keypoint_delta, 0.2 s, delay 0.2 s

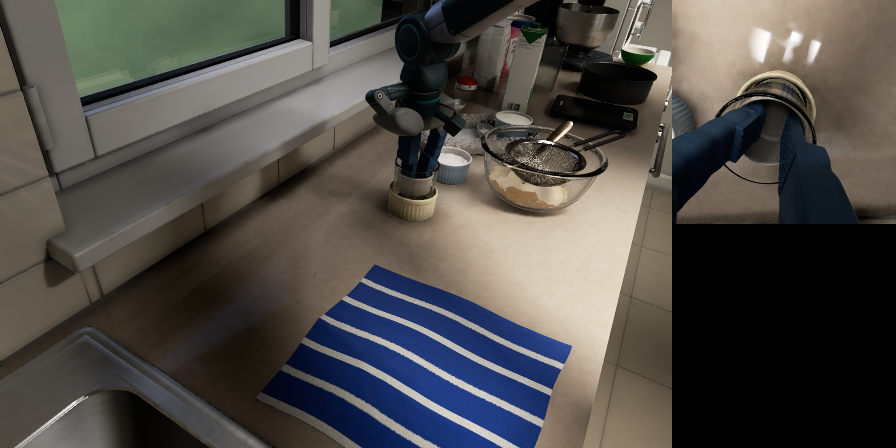R 152 424 783, 3 100 7, -86 6 -50, 20. Camera 1407, 2 56 83, 100 -4 0

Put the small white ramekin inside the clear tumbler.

R500507500494500497506499504
